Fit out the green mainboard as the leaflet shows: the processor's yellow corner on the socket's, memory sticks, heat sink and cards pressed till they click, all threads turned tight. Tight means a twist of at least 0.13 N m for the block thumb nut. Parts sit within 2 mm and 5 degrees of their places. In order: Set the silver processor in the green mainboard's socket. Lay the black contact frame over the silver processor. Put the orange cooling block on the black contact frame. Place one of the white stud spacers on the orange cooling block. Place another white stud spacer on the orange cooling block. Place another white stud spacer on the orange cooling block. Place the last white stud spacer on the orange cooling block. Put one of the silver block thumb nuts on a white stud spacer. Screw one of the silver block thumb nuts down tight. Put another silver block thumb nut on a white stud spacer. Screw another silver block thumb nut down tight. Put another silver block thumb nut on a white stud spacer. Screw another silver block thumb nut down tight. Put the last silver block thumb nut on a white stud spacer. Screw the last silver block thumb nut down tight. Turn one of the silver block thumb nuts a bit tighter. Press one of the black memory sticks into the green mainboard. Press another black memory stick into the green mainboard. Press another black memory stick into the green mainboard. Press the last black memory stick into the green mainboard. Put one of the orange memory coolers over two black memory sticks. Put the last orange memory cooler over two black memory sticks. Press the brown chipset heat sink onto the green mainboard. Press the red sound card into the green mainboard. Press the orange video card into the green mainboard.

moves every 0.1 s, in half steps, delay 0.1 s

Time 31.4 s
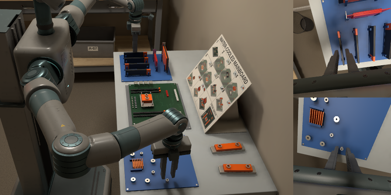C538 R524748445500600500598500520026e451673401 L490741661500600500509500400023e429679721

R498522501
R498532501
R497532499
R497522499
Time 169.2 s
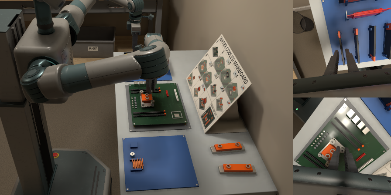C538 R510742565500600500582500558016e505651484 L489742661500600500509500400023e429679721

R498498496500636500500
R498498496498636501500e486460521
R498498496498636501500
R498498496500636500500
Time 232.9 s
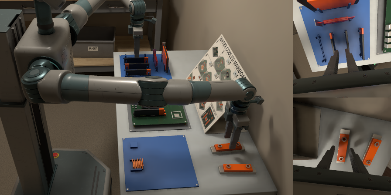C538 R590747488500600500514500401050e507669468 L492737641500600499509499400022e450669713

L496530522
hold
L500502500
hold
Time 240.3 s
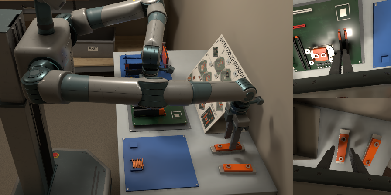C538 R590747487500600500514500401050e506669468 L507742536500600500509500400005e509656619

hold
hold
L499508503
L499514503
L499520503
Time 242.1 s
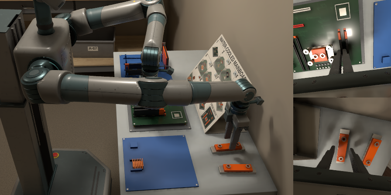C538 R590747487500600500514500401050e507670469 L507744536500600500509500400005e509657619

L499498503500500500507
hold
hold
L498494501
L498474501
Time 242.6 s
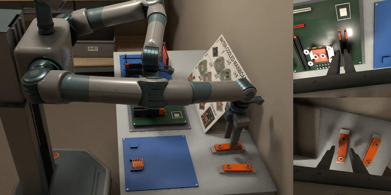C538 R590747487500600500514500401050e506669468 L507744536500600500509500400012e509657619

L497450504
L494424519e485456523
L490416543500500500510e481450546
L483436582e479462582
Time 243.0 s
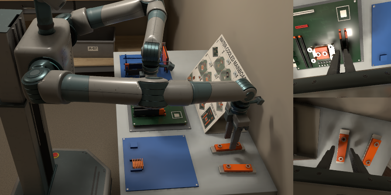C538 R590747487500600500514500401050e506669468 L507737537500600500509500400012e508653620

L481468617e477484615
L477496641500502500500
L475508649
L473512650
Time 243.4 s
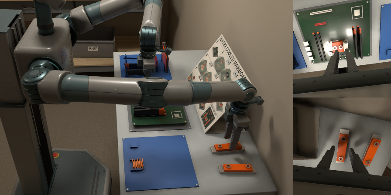C538 R590747487500600500514500401050e506669468 L505729554500600499509499400022e504648638

L472514649
L472514649e439524641
L472516649e427526640
L475514649
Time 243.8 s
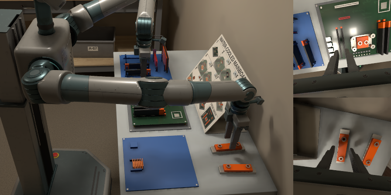C538 R590747487500600500514500401050e506669468 L501731580501600499508499400022e495651665

L475514649
L474512648
L473514646
L475516641e384546608
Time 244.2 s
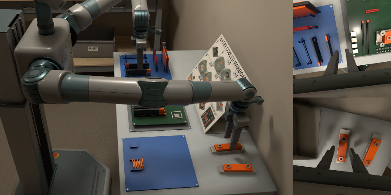C538 R590747487500600500514500401050e506669468 L497734607500600499508499400022e478657690

L476520626
L484530589
L490538552
L497530520
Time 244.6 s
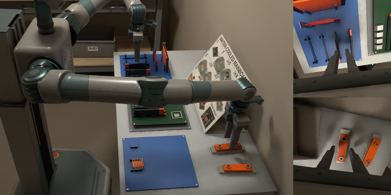C538 R590747488500600500514500401050e507669468 L493738629500600499508499400022e459666707

hold
hold
hold
hold
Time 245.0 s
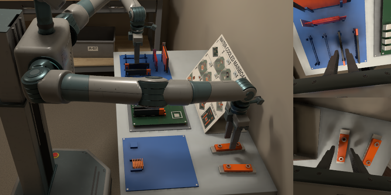C538 R590747488500600500514500401050e507669468 L493742632500600499508499400022e457669709

hold
hold
L497498495
L497498495
hold
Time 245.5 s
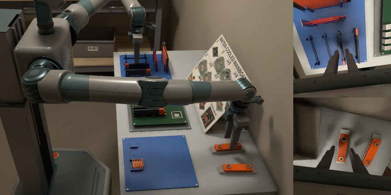C538 R590747488500600500514500401050e507669468 L492742631500600500508500400022e457668709

hold
L499498498
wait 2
L499506498
L500512500
L501520502
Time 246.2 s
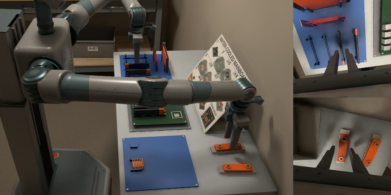C538 R590747488500600500514500401050e507669468 L493742631500600500508500400022e457668709

L503522501500498500500
L503522501
L502520499
L500514500
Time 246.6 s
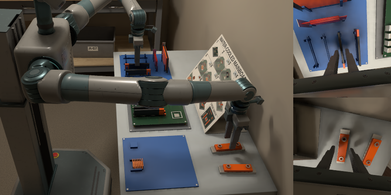C538 R590747488500600500514500401050e507669468 L493746632500600500509500400022e458670709

hold
hold
L497498499500500500477
hold
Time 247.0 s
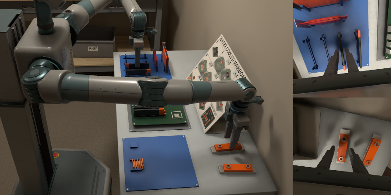C538 R590747488500600500514500401050e507669468 L494748632500600500509500400022e458671709

hold
hold
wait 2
L499486498
L499472498
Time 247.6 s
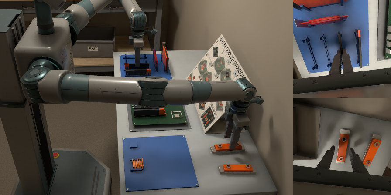C538 R590747488500600500514500401050e507669468 L493748632500600500509500400005e458671709

L499456498
L496448497e498474496
L497442499e497470495
L498440496500502500500
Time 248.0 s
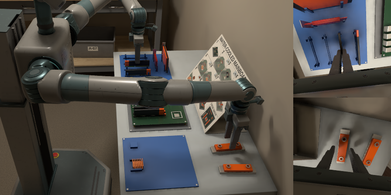C538 R590747488500600500514500401050e507669468 L494742632500600499509499400005e457669709

L501446488500516500500
L503458476500534500500
L505476457502566499500
L509490437502594499500
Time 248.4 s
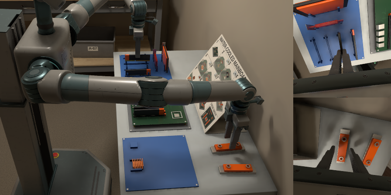C538 R590747488500600500514500401050e507669468 L494733630500600499501499400005e458664707

L511500425500614500500e574486447
L514502421500620500500e576488441
L512502422500622500500e573492441
L512502422500622500500e572498439
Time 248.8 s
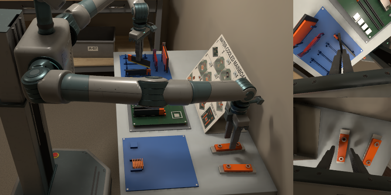C538 R590747488500600500514500401050e507669468 L496732619500600500442500418005e469661699

L511504420498622501500e570502435
L512502422497622499500
L512502422497622499500
L512502422499622498500
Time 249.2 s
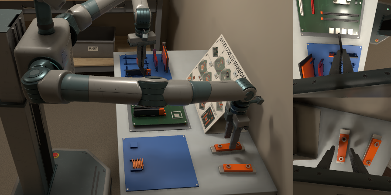C538 R590747488500600500514500401050e507669468 L498733605499600500402499479005e482661688

L512504422500622500500e560510429
L512502422500620500500e557510426
L512502422499622498500e552512429
L513502424499620498500e549518428
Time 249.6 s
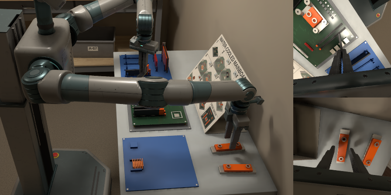C538 R590747487500600500514500401050e506669468 L501734592499600500414499551005e492662675

L512504427499618498500e545522430
L510506432500608500500e540522437
L508520449498582501500e529526452
L503534470498550501500
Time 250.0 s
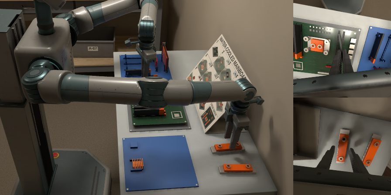C538 R590747487500600500514500401050e506669468 L503735579500600501468499595005e500665663

L500530487499524498500
L498516496499508498500
hold
hold
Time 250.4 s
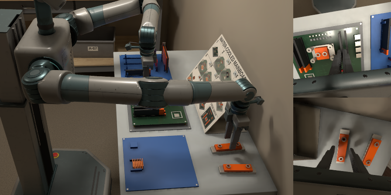C538 R590747487500600500514500401050e506669468 L504739574500600500491500600005e503669659

hold
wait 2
L497498504
hold
hold
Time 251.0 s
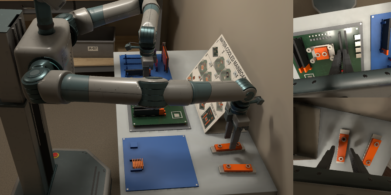C538 R590747487500600500514500401050e506669468 L504740575500600500490500600005e503669659

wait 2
L497500499
L497504499500502500500
L497508499
L498510501
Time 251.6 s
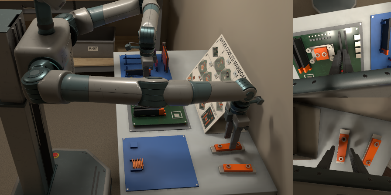C538 R590747487500600500514500401050e506669468 L504740575500600500491500600005e503669659

L498512501
L498512501
L497510499
L497510499
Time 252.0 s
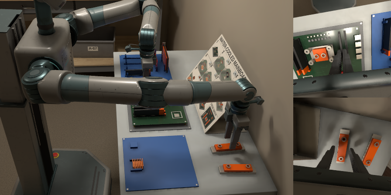C538 R590747487500600500514500401050e506669468 L504742575500600500491500600005e503671659

L498508501
L498506501
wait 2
L498510501
L498518501
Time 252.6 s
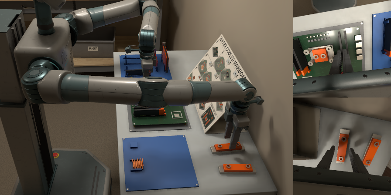C538 R590747487500600500514500401050e506669468 L504743575500600500491500600005e503672659

L498528501
L498534501
L498536501
hold
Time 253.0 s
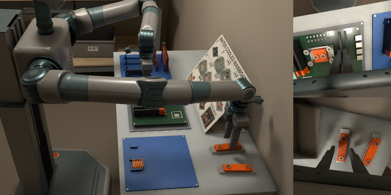C538 R589747487500600500514500401050e507669468 L504744575500600500491500600005e503672659

hold
L498516501
L498502501
L498498501
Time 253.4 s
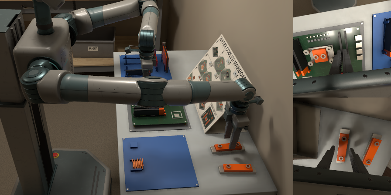C538 R590747487500600500514500401050e507670469 L504744575500600500491500600005e503672659

L498498501500500500510
L498498501500500500507
hold
hold
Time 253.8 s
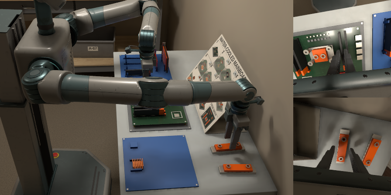C538 R590747487500600500514500401050e507669468 L504744575500600500491500600012e503672659

L498494501
L498476501
L497452504
L494430519
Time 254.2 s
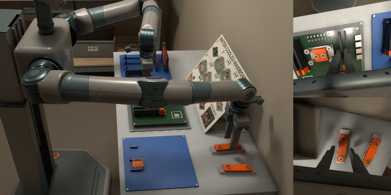C538 R590747487500600500514500401050e506669468 L504742575500600500491500600012e503671659

L488424542500500500510e471452540
L480450580
L474486612
L468516633
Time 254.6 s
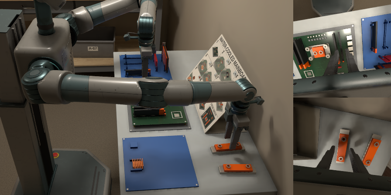C538 R590747487500600500514500401050e506669468 L502731584500600500491500600022e498664666

L469528639
L468532633
L471532620e407536603
L476536586e431530568
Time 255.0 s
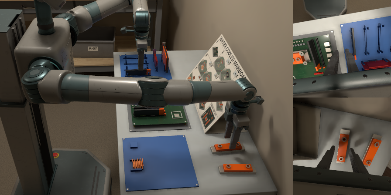C538 R590747488500600500514500401050e506669468 L497736607500600499491501600022e483670688

L486538552
L493528522
hold
hold
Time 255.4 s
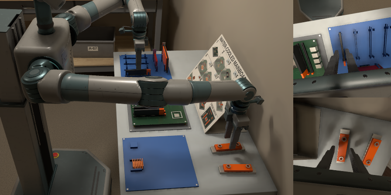C538 R590747488500600500514500401050e507669468 L495742617500600500491500600022e473675699

hold
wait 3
L498498496
hold
hold
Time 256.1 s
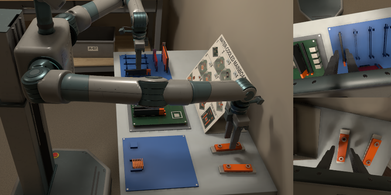C538 R590747488500600500514500401050e507669468 L495742617500600500491500600022e473675699

hold
L497510499
L496522502
L496532502
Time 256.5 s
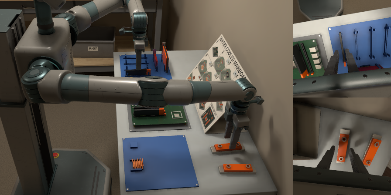C538 R590747488500600500514500401050e507669468 L495743616500600500491500600022e474675698

L496532502
L497522499
hold
hold
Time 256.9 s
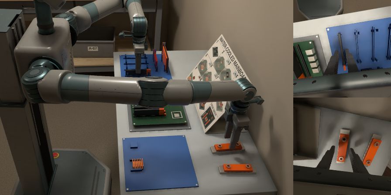C538 R590747488500600500514500401050e507669468 L495748617500600500491500600022e474678699

L497498499500500500477
hold
hold
hold
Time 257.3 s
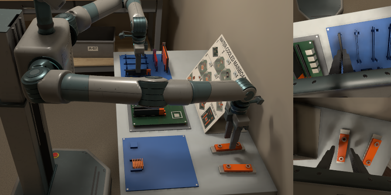C538 R590747488500600500514500401050e507669468 L495748617500600500491500600005e474679699

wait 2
L499486498
L499472498
L499458498
L499448498
L496442497
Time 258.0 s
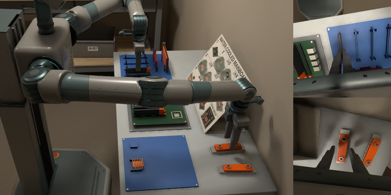C538 R590747488500600500514500401050e507669468 L495744617500600500491500600005e474677699

L499442494
L504458473e523468475
L511478443
L521494400
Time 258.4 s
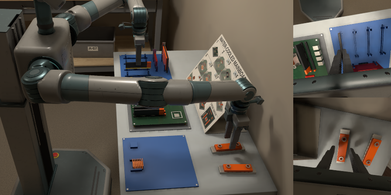C538 R590747488500600500514500401050e507669468 L495735616500600500491500600005e474672698

L531502366
L534506350
L531510354e596492362
L522518388
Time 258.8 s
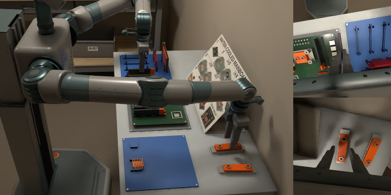C538 R590747487500600500514500401050e507669468 L500735595499600501491499600005e491668679

L512524427
L505520466
hold
hold
